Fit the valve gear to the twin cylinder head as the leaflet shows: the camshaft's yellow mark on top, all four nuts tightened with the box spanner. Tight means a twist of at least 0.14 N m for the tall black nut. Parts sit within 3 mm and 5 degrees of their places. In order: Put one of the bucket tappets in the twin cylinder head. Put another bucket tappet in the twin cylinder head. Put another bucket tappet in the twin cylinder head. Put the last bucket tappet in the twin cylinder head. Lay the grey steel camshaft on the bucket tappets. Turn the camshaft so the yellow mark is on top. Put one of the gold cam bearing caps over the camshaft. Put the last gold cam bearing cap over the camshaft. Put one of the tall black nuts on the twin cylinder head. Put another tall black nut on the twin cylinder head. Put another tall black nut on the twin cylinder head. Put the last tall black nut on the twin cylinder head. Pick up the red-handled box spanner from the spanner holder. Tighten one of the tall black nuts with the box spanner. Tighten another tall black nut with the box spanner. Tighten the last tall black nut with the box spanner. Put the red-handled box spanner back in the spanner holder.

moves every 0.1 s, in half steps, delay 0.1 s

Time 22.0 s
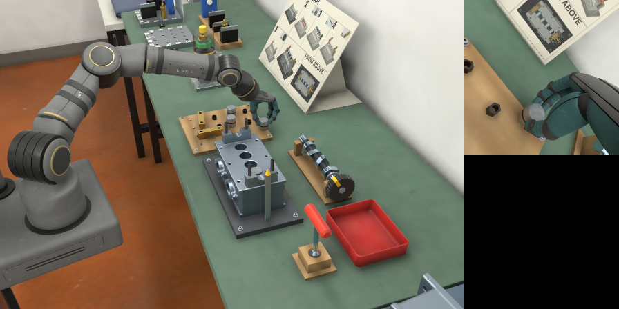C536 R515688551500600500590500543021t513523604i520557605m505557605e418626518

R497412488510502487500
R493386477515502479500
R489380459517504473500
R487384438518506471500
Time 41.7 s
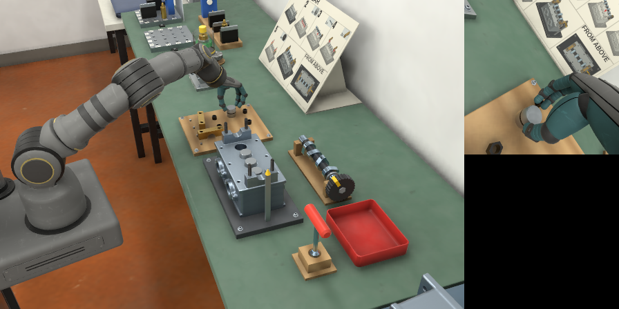C536 R492687570500600500585500553034t513517604i520563606m505564605e446620482

hold
R501500497
hold
Rt500505500i500495500m500495500
hold
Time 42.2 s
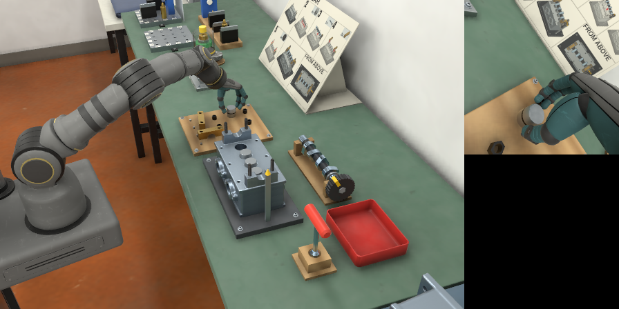C536 R492688570500600500585500553037t513515604i520564606m505564605e446620482

Ri500494500
Rt500504500i500494500m500495500
Ri500494500m500495500
Rt500504500i500494500
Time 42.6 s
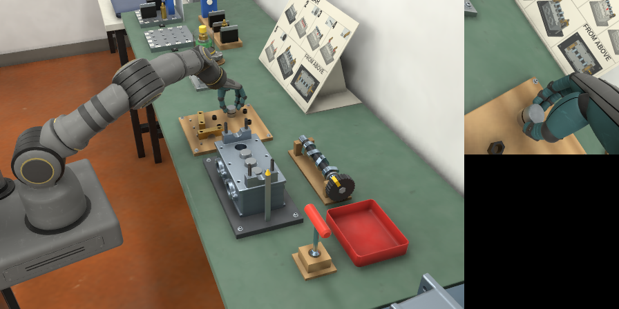C536 R492688570500600500585500553026t513520604i520558606m505559605e446620482

Rt500499500i500500499m500495500
Rt500504499i499497499m500499499
Rt501510497i499494498m500497498
Rt501515496i499492498m500496498
R500480496504502498500t501511498i499494499m500497499
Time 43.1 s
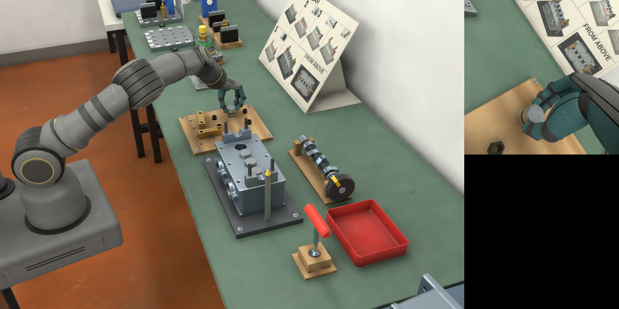C536 R492688570500600500585500553024t513519604i520556605m505555605e446620482

R501446491507502495500
R502410478512504488500m500496499
R501388461518506482500i499493498
R503382438522508476500e448416422
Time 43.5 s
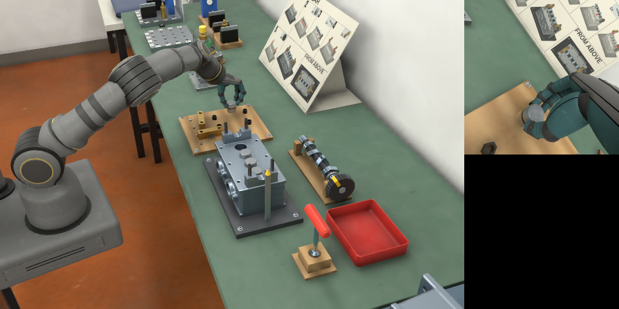C536 R492681569502600503586496552022t513521604i520556606m505555605e445616480

R502386421523508473500t501511497i499492498
R503396408525508472500t501513497m500495498
R504404399525510470500t502515496i499492498
R503416393523510471500
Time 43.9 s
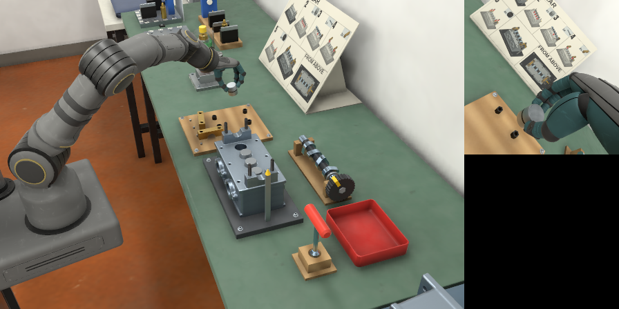C536 R493664560516598515586479547022t513521604i520555606m505555605e434602466

R505424392518512471500e356430475
R505438396512510478500i499491497e335440530
R506460411504508488500e328462597
R505478424496508500500e342488641
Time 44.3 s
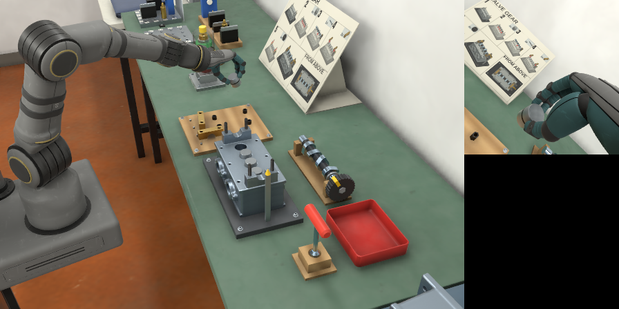C536 R495647541535590527582457536022t513521604i520555606m505555605e411589460

R507484432490508508500e380514639
R509478427488508514500e417524614
R510480405482510520500e450530592
R513490386478512526500e482526570
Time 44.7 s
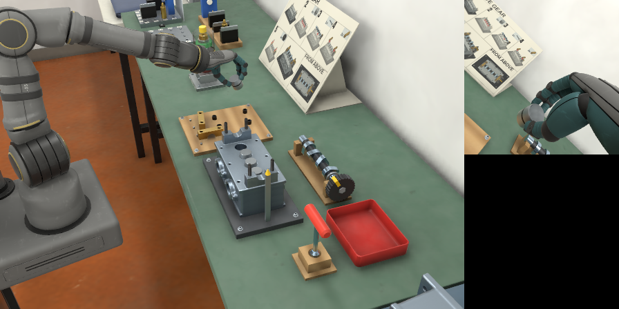C536 R496643529535591523584459535021t513521604i521555605m505555605e389588481

R513514375478512531500e511516543
R515542384480512534500e537506521
R514576403482510536500e555502507
R514598429484508535500e566504507
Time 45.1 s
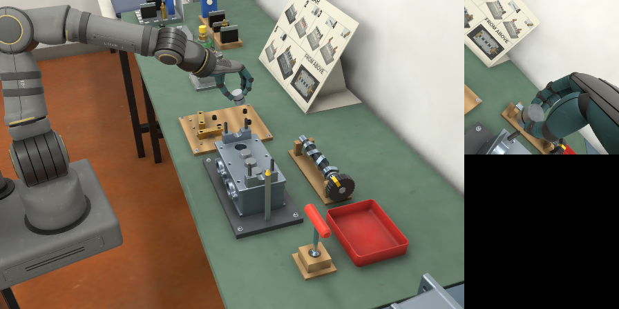C536 R498645509521597510592477533021t513521604i521555605m505555605e388591490

R510604457487506531500e564510514
R507590475490506524500
R504558488495504515500
hold
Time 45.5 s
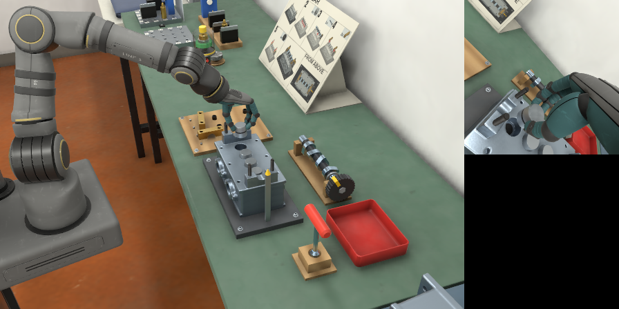C536 R499659500504600502595495530021t513521604i521555605m505555605e399592492

hold
R500500500
hold
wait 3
R503498501
